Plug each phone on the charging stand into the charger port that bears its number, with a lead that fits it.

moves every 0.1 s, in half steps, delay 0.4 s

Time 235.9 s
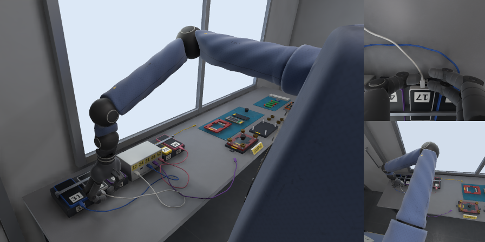C526 R433669419486599507434496425015t500480659i515518660m485518660e509534483

R487494508
R485496512
R482496515
hold
Rt500501500
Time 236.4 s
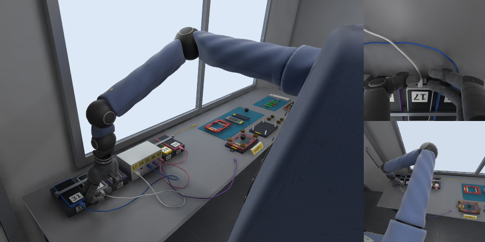C526 R431670419486599507434496425015t500480659i515518660m485518660e508535482

R490496509
R499494504
R505490498500498500500
R512486491499498496500
R517474489497498490500
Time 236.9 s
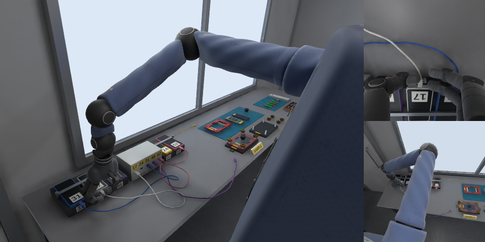C526 R431670419487599507433496426015t500481658i515518660m485518660e508535482

R517464489496500488500e501476498
R512466491495500490500t500499500
R506476494495500490500
R503488497
R501496498
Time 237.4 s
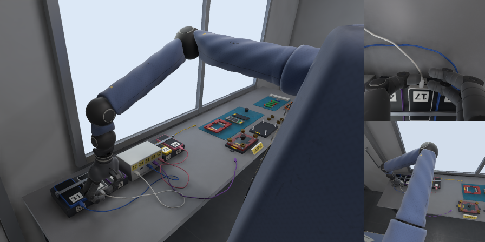C526 R434666418491599506433498425014t500482658i515518660m485518660e509531482

hold
hold
R510482501t500499500m500501500
R522466510500502500500
R543458523500508500500
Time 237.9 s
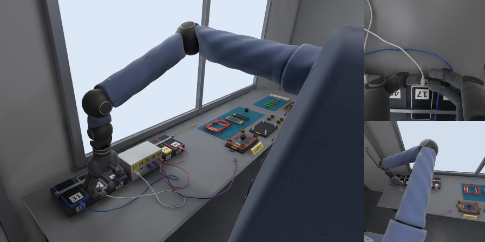C526 R435662417496600503433500426015t500481658i515518660m485518660e509530482

R563460533500512500500e553472542
R576474542500512500500
R585490547501514498500
R590496551501516498500e578500555
R589498548501516498500e581500554
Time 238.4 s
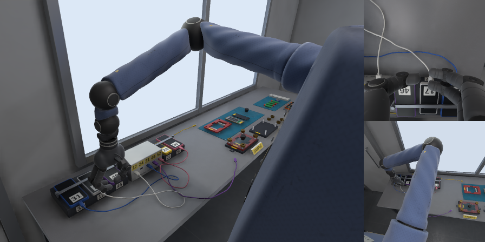C526 R445654422496600503429499429016t500480658i515518660m485519660e518524489

R591498549501514498500e584500551
R591498549501514498500e587500548
R591498549501516498500e590502545
R591498549501516498500e594502541
R591498549501514498500e599502539
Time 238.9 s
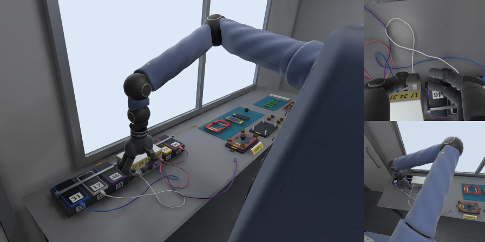C526 R470653437496600504420499440016t500480658i515518660m485519660e540523504

R591498549500514500500e604504535
R589498548500516500500e608504532
R591498549501516498500e611506528
R591498549501516498500e615508523
R590498551501514498500e622510520
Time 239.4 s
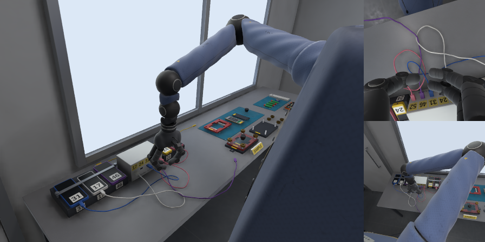C526 R495653451497600504412499452016t500480658i515518660m485519660e567522515

R590498551501514498500e624512514
R591496549501516498500e625510506
R591496549501516498500e632512500
R591498549501516498500e634516494
R588498550503514499500e629518488
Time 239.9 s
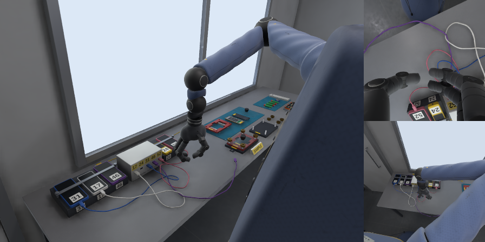C526 R521653465497600504406499466016t500480658i515518660m485519660e600524521

R590498551503514499500e636522480
R591498549501516498500e633524473
R592496547501516498500e635526465
R591498549501516498500
R587504548501514498500
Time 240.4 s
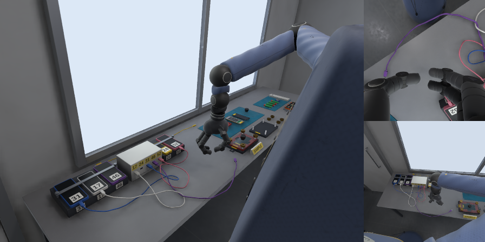C526 R546653480498600505402499480016t500480658i515518660m485519660e637528518

R573522540503512499500
R557546531503510499500
R538564520
R524570511501504498500
R511558504
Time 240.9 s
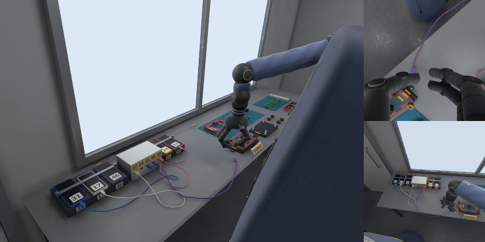C526 R570656493499600504400499494016t500480658i515518660m485519660e670537507

R504536499
R501514496
hold
R499496497
hold
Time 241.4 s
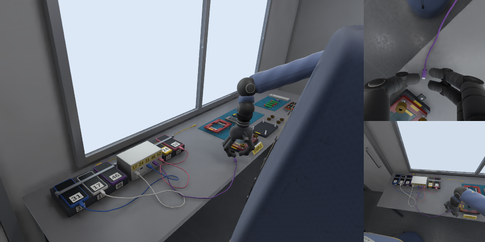C526 R576672497500600504400500497016t500480658i515518660m485519660e673543506

hold
hold
R499496497
hold
R499496497
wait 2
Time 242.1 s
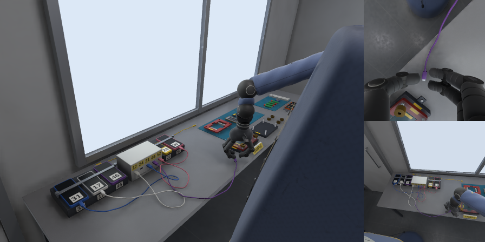C526 R576673497500600505400500497016t500480658i515518660m485519660e673543506

R499508496502504501500
R499520496502508501500e503516499
R499524496500508500500e501522498
R502526494500508500500
R500522494
R499514496
R499504497
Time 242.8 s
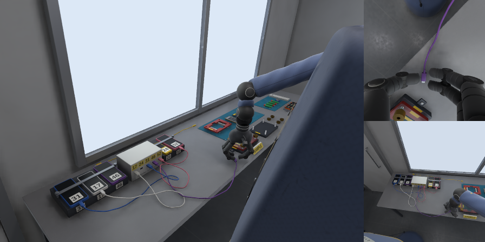C526 R576677496500600505400500502016t500480658i515518660m485519660e672545507

R501500496
hold
Ri500501500
hold
hold
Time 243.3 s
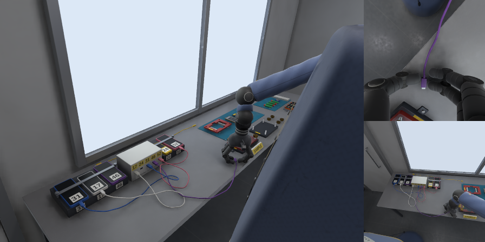C526 R576681496500600505400500504016t500480658i515518660m485519660e671546507

hold
R500498500
hold
Ri500501501
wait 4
R501498496
hold
Ri500501501
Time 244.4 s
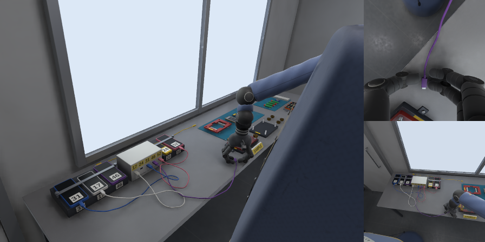C526 R576681496500600505400500504016t500480658i515519660m485519660e671546507

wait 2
Rt500505501i500496501m500495500
Rt500505500i500495500
Rm500495500
Rt500504500i500495500m500495500
Rt500499500i500495500m500499499
hold
Ri500495500
Ri500495500
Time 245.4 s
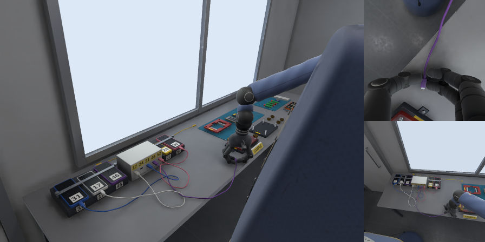C526 R576681496500600505400500504007t500484659i515514660m485514661e671546507

R501498498
Ri500495500
Rt500501500i500501500
Rt500504499i500499500m500498500
Rt500505498i500499499m500497499
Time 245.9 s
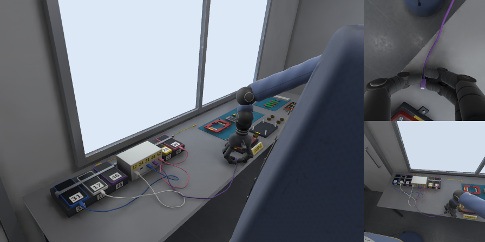C526 R576681496500600505400500504005t500483659i515507660m485514660e671546507

hold
Ri500498499
hold
R499496497
R499490497
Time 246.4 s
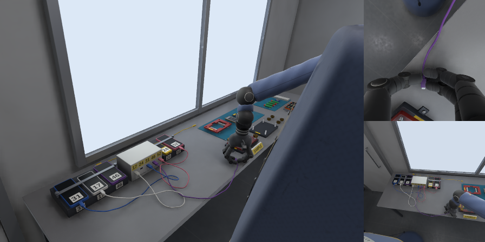C526 R576681496500600505400500504003t500484658i515506660m485513660e671546507

R501482498
R501478498t500503499
R499474496
R499470496
R499476497
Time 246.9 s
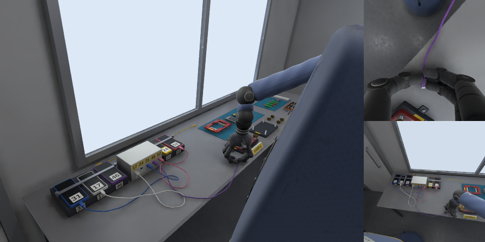C526 R576679496500600505400500504002t500485658i515507660m485513660e672546507

R500488500500502500500
R501496498
Ri500497499
Rt500503498
Rm500497499
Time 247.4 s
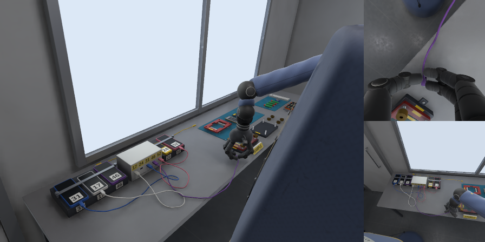C526 R576674496500600505400499504002t500485659i515506660m485513660e674545506

R499488496t500504498
R496470494500498500500
R489444490
R480422484503496499500
R467416474503492497500i500497498m500496499e472474513
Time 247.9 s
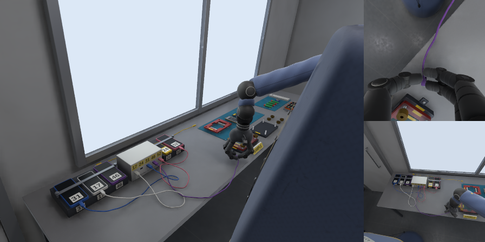C526 R576673496500600505400499504002t500485659i515506660m485513660e674545506

R446422460504488495500e436464532
R429442449504486495500
R419470442504482495500
R416488438504480495500
R418494437504482495500e351474537
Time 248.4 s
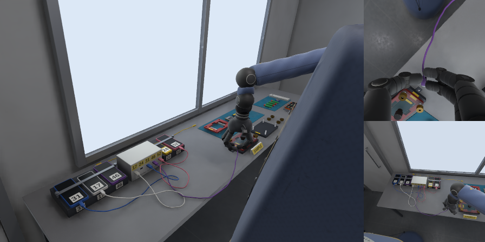C526 R569654491500600507400500498002t500485659i515506660m485513660e667539509

R418496437506482496500
R418496437505482498500
R420498438505482498500e361488510
R422498439505482498500
R419498440505484498500
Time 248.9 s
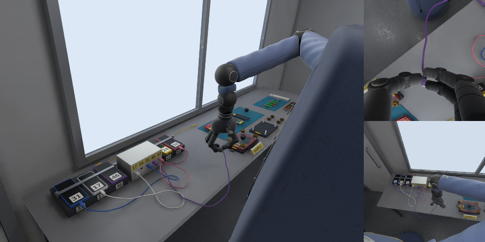C526 R546650475503599513402506481002t500485659i515506660m485513660e626532521

R419498440505484498500
R418498437505482498500e361492472
R417498435506480500500
R413496435506480500500
R411496441507480498500
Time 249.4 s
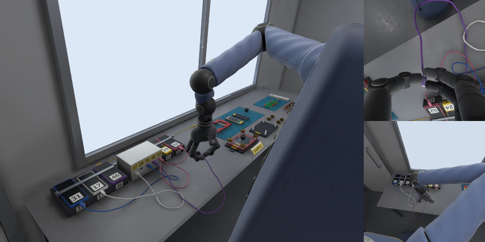C526 R524651460504598519407510466002t500485659i515506660m485513660e583529520

R409498447507480498500e381492446
R405498452506482500500e387458435
R405498456506482500500e390424421
R406496460506482500500e398408411
R404494466506482500500e412428414
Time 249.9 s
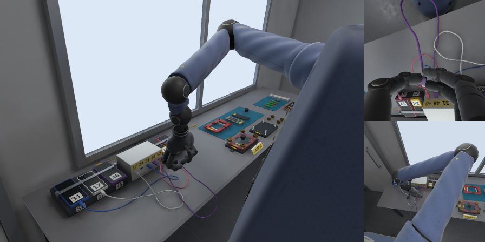C526 R499651444502597526415515449002t500485659i515506660m485513661e544527507

R405498469506482500500e429464430
R406504467506482502500e430468422
R415522470506484502500e433486430
R432546476506486502500e444528453
R452566485503490503500e461556478
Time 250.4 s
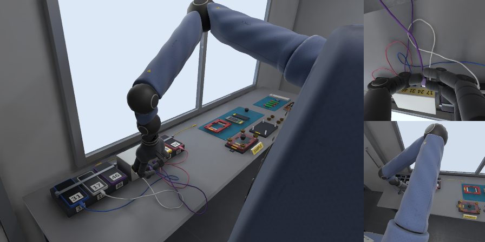C526 R472651434498595532425520437002t500485659i515506660m485513661e515508482

R465570496501494503500e473570493
R473556505e490570511
R476532513e501548515
R483512513
hold
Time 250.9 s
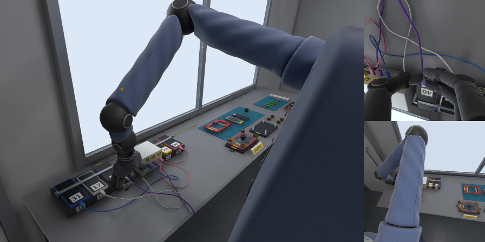C526 R454664430494593536432522430002t500485659i515506660m485513661e501515469

hold
hold
hold
hold
R500498500497500501500
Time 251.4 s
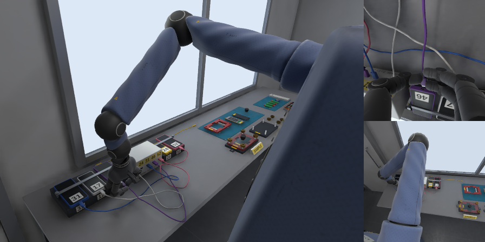C526 R450669432493593535433522430002t500485659i515506660m485513661e501520471

R499496502494498500500
R501494504491498501500
R501496504491500501500
R499496504494500500500
R496496505496500501500
hold
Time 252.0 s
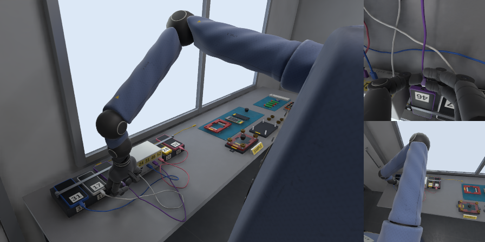C526 R450669433493594532433520428002t500485659i515506660m485513661e504520475

hold
hold
R501498498
hold
R495498502
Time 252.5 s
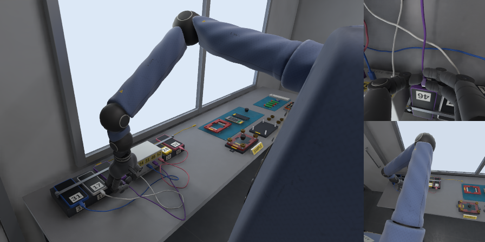C526 R449669434492596528433516428002t500485659i515506660m485513661e507521478

R492498506500502500500
R495498502
R498498499
R498500499
R498502499
R498502499
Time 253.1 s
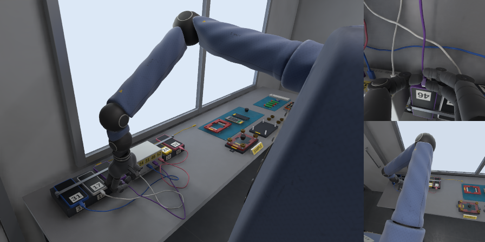C526 R448669435493596528432516428002t500485659i515506660m485513661e507521478

R496502501
R496502501
R497500501
R497500501
hold
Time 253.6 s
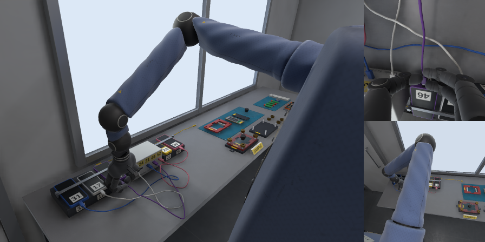C526 R448669436493596528432516428002t500485659i515505660m485513661e507522478

hold
hold
hold
hold
R503496497
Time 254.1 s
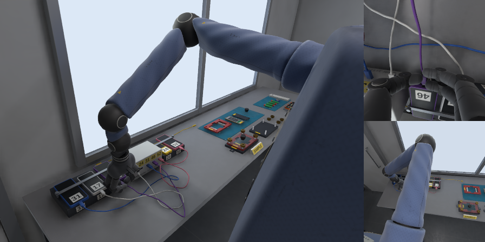C526 R447670436493596528432516428002t500485659i515505659m485513661e507522478

R507492492
R510492489
R510492489
R507492492
R502496494
hold
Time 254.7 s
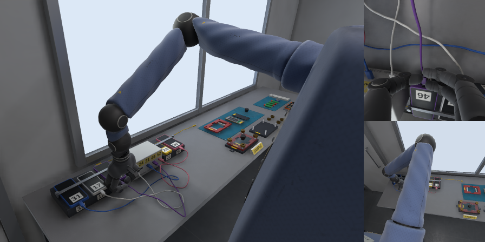C526 R448669435492596528432515428002t500485659i515505659m485513661e507522478

hold
R501498498503500503500
R499498496506502506500
R499500496508502507500e488498487
R499500496508502507500
